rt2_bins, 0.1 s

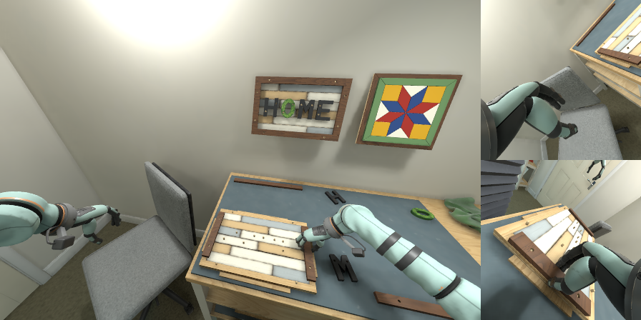R 454 -240 40, -2 2 -100, 19 98 1, 20, tips 13 23 105, 17 55 105, 4 55 104. L 412 370 208, 0 1 -100, -98 18 0, 41, tips 13 -12 105, 18 -66 105, 3 -66 106. Base. Head 0 27. Camera 136 0 621, 84 0 -54, 0 -100 0

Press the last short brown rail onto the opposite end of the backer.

0 128 128 128 128 128 128 194 129 127 128 128 130 128 128 130 128 128 128 128 128 128 128 123 128 128 128 128 128 128 128 128 128 128 128 128 128 128
